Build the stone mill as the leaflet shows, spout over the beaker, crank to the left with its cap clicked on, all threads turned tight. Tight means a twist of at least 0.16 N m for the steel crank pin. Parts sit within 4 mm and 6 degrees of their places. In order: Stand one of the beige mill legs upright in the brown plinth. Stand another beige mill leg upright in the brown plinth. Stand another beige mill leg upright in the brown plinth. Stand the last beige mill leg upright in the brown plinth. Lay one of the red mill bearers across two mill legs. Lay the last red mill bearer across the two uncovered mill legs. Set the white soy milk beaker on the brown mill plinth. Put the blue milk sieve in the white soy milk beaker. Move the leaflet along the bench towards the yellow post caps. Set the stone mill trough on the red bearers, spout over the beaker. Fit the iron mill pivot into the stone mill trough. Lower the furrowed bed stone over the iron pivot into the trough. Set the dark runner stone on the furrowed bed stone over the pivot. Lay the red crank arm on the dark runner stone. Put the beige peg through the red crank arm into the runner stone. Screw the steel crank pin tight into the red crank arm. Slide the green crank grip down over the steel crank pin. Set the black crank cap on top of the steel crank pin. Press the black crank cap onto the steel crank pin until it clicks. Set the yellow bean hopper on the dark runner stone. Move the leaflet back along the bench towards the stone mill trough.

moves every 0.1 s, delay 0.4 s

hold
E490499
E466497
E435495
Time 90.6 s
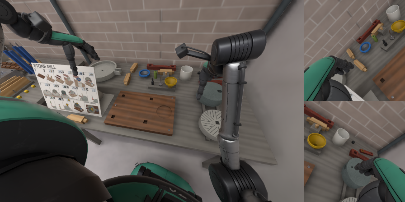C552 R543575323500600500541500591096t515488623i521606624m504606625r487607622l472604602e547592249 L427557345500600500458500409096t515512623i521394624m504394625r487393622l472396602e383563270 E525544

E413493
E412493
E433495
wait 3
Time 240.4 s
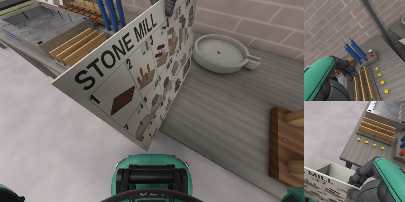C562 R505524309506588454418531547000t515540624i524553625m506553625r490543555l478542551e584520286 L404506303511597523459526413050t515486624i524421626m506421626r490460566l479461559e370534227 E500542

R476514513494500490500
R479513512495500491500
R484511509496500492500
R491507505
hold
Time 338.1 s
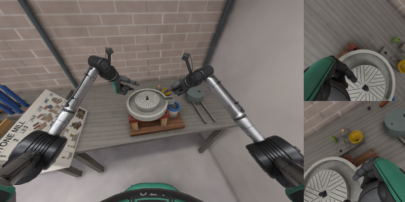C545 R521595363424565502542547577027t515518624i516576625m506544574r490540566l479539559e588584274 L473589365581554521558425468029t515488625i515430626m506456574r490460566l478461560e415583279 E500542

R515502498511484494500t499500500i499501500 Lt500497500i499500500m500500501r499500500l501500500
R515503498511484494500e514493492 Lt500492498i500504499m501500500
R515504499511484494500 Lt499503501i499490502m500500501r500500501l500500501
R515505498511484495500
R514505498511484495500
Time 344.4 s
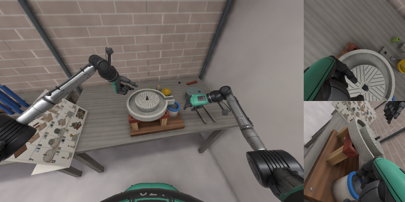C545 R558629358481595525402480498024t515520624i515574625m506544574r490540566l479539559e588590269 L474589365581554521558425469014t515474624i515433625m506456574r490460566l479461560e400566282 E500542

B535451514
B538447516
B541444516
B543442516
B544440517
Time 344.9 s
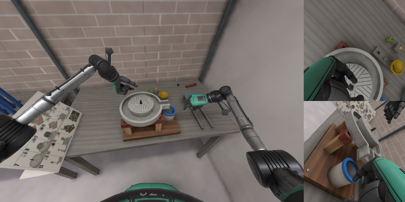C545 R558629358481595525402480498024t515520624i515574625m506544574r490540566l479539559e587590268 L474589365581554521558425469014t515474624i515433625m506456574r490460566l479461560e400566282 E500542

B543440518
B543441517
B541444516
R499499500 B538447515
B535452514
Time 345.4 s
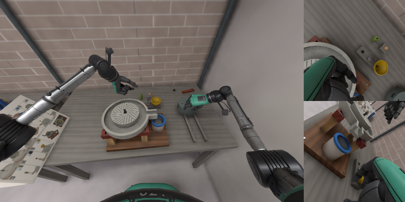C545 R558629358480595525402480498024t515520624i515574625m506544574r490540566l479539559e590589271 L474589365581554521558425469014t515474624i515433625m506456574r490460566l479461560e402566283 E500542

R498499499500500500500 B531458512
B526464511
B520471509
B515479506
B509488503
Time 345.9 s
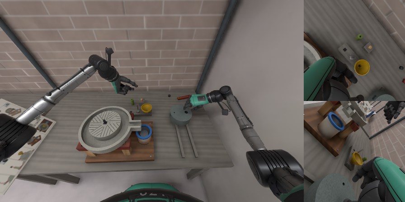C545 R558629358480595525402480498024t515520624i515574625m506544574r490540566l479539559e586589268 L473589365581554521558425469014t515474624i515433625m506456574r490460566l479461560e399566281 E500542

hold
hold
hold
hold
hold
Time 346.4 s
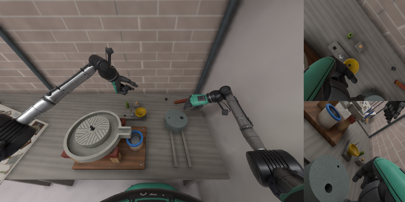C545 R558629358480595525402480498024t515520624i515574625m506544574r490540566l479539559e586589268 L473589365581555520558425469014t515474624i515433625m506456574r490460566l479461560e399566281 E500542

hold
hold
hold
hold
R500504500e500504500 L500504500e505512500
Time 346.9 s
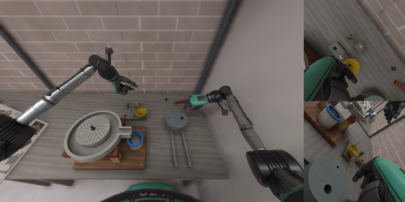C545 R558629358480595525402480498024t515520624i515574625m506544574r490540566l479539559e587589268 L474589365581554521558425469014t515474624i515433625m506456574r490460566l479461560e399566281 E500542

R500512500e500513500 L501512500e512531499
R500521500e500522500 L501521500e517547499
R500522500e501526500 L500522500e518550500
R500517500e502523500 L500517500e519545500
Re502514500 L500508500e520534500
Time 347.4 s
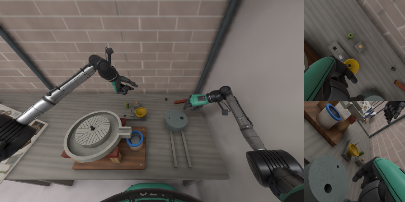C545 R558629358480595525402480498024t515520624i515574625m506544574r490540566l479539559e587589268 L474589366581554521558425468014t515474624i515433625m506456574r490460566l479461560e400567281 E500542

R500500500 Le515518500
L500498499
hold
hold
hold
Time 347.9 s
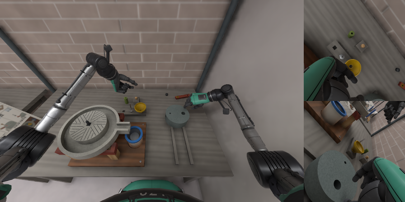C547 R558628355480595525402480498024t515520624i515574625m506544574r490540566l479539559e587590265 L474588362582554520558425469014t515474624i515433625m506456574r490460566l479461560e409579278 E500542

R501508498 L513512496499502500500
R502515496 L526524492499504499500
R502519496 L536533491498505499500
R501516498 L537535493498505499500
R500510499 L538537494498506499500
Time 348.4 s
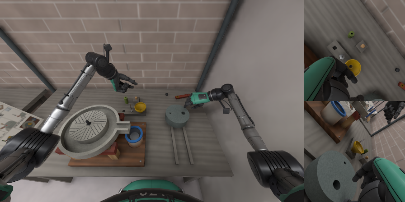C547 R558628355480595525402480498024t515520624i515574625m506544574r490540566l479539559e587590265 L474588362581554521558425468014t515474624i515433625m506456574r490460566l479461560e411580278 E500542

L538538494498506498500
L538537494499506498500
L538538494499506499500
L538538494498506499500
L537537495498506499500
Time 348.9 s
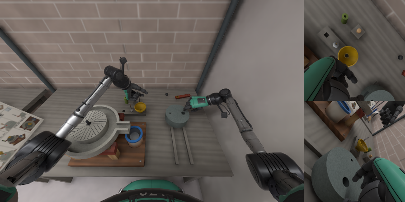C547 R559635354480595525402480498024t515520624i515574625m506544574r490540566l479539559e586591264 L488601359583554513555423467014t515474624i515433625m506456574r490460566l479461560e418586277 E500542

L536535495498505499500
L533532495499505499500
L528527496499504499500
L521521497499503499500
L512511498500502500500
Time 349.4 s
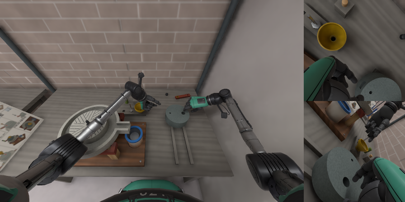C547 R559635354480595525402480498024t515520624i515574625m506544574r490540566l479539559e587591264 L507621356586552502549421463014t515474624i515433625m506456574r490460566l479461560e430590277 E500542

L504504499
hold
hold
hold
Le497497502
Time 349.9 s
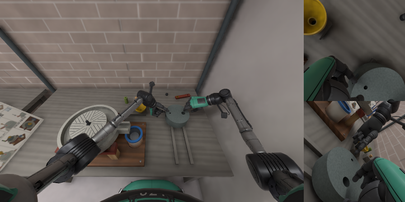C547 R559635354480595525402480498024t515520624i515574625m506544574r490540566l479539559e586591264 L522635353586550494544419461014t515474624i515433625m506456574r490460566l479461560e440591277 E500542

Le492493507
L500499500e487489511
L500500500e486487513
Le487485513
hold
hold
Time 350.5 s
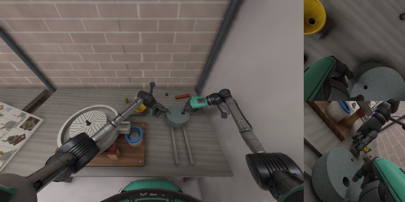C547 R559635354480595525402480498024t515520624i515574625m506544574r490540566l479539559e586591264 L522635353586550494544419461014t515474624i515433625m506456574r490460566l479461560e439590278 E500542

hold
hold
R500508500 L500508500
R500516501 L501517499
R500522500 L505520498
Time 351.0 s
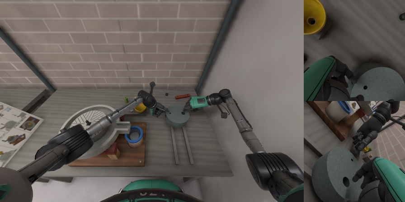C547 R559635354480595525402480498024t515520624i515574625m506544574r490540566l479539559e586591264 L522635353586550494545419461014t515474624i515433625m506456574r490460566l479461560e434585283 E500542

R500520500 L510515497e508501500
R500518499 L513508497
R500513500 L513503497
R500508500 L508500498
hold
hold
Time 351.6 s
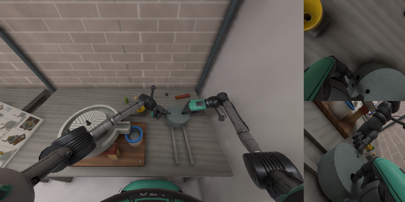C547 R559643354480595525402480498024t515520624i515574625m506544574r490540566l479539559e585592265 L524642353586550494545419461015t515474624i515432625m506456574r490460566l479461560e437587282 E500542

hold
hold
Rt500503500i500498500 Lt500497500i499501500
Rt500505500i500496500 Lt500495500i499503500
Ri500496500 Lt500495500i500503500
Rt500505500i500496500 Lt500495500i500504500
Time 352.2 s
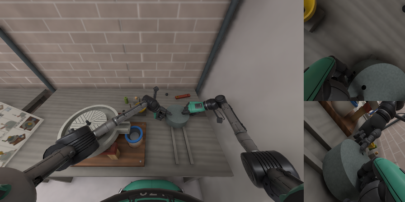C547 R559646354480595525402480498024t515520624i515574625m506544574r490540566l479539559e584592266 L527642352586550494544419461015t515474624i515432625m506456574r490460566l479461560e439586282 E500542

Rt500504500i500496500 Lt500496500i500504500
Rt500504500i500496500 Lt500496500i500499500
Rt500504500i500495500 Lt500500499i500501500
Rt500504500i499500500 Lt502485495i503516495m500500499r500500499l500500499
Rt501514496i502485496m500500499r500500499l500500499 Lt503472487i505531487m500500497r500500497l501500497
Rt503529488i505471488m500500497r500500497l500500497 Lt504467484i507535483
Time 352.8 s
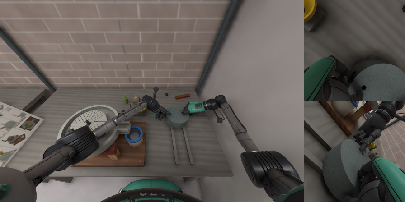C547 R559646354480595525402480498016t516526624i515570625m506544574r490540566l479539559e584592265 L527642352586550494545419461008t515468624i515435625m506457574r490460566l479461560e439586282 E500542

Rt505540479i508460479 Lt504464481i507536480m500500497r500500497
Rt504539480m500500497r500500497 L500498501500500500500t503463480i506537479m500500497r500500497l501500497
Ri501461479m500500497r500500497l501501498 Lt504464480m500500497
Rt505537481i506461480m500500497l501501498 Lm500500497r500500497
Rm500500497r500500497l501501498 Lt504465481m500500497r500500497l500500498
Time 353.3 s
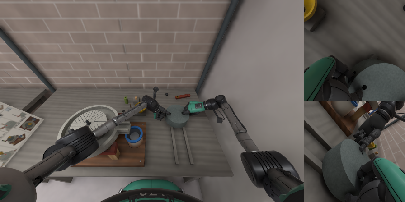C547 R559646355480595526402480498010t517530624i520566625m506544572r490540564l479539558e584592265 L527642352586550494544419462002t516465623i516438625m506456571r490460563l479461557e439586282 E500542

Rm500500497r500500497l500500498
Lm500500497r500499497l500499498
R501498499m500500497r500501497l500500498
R501496499 L501497499
R501493499 L502494499m500499498r499499499l500499499
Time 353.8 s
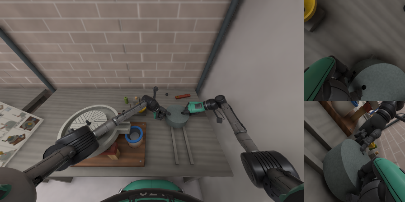C547 R559647354480595525402480498009t514532623i516567625m506544568r490540561l479540555e584592265 L527642352587549494544418462001t516463623i516438624m506456567r491460560l479461554e439586282 E500542

R501491499t507537481m500501498r499501499l500501499 L502492499
R501489499 L501489499
R501486499 L500488499t503469483r500498499l500499499
R500484499r500501499l500501499 L499487499
R499484499 L499488499t502473485
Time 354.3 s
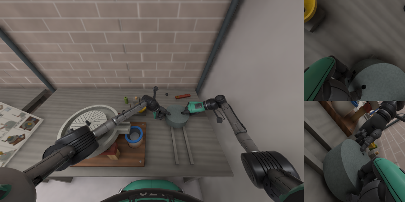C547 R558646354481595525402480498009t515531624i515567625m506544564r491541557l479540552e584592265 L527642351587549493544418462000t516462622i515437625m506456564r490459557l479460552e439586282 E500542

R499485499 L498486499
R500481498 L498487498
R501481498 L498487498
R501486497 L499491498
R500491498
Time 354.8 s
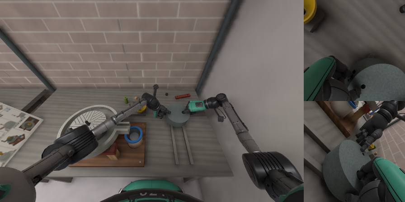C547 R558643354481595525402480498010t516531624i516566625m506545563r490542556l478542551e584592264 L527639351587549493544418462000t516458621i515435625m506455563r490457556l478458551e438586282 E500542

hold
Rt505539480
hold
R497488496499500500500 L495492496500499501500
R491479495497500500500 L489483495498499501500
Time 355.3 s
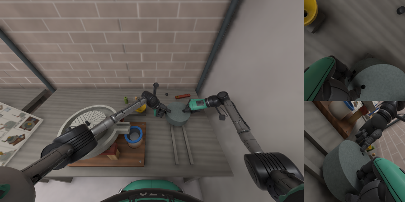C547 R559640354481595525402481498010t515531624i516566625m506545563r490543556l478542551e585592263 L527636351587549493544418462000t516458621i515435625m506455563r490457556l478458551e437585282 E500542

R484469494495499501500 L482472493496498501500t503474486
R477460493494499501500 L476462492496498501500
R474455492495499501500 L472458491496499501500e474490502
R473453491 L471456491e473489502
R473452492 L472455491500500501500e473489501
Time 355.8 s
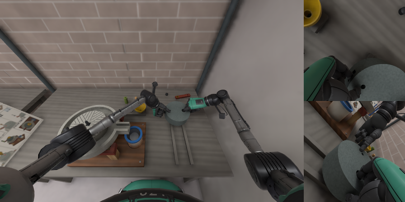C547 R556637353481596522402481498010t515531624i516566625m506545563r490543556l478542551e585591263 L525633351587549493544417465000t516458621i515435625m506455563r490457556l478458551e435585282 E500542

R474452491 L472455492e475489500
R474452492 L472455492i508541478e476488500
R474452492 L472455492e478487500
R473453492500499501500 L472456492e479487500
R474452492 L472455492t502475487e480485500
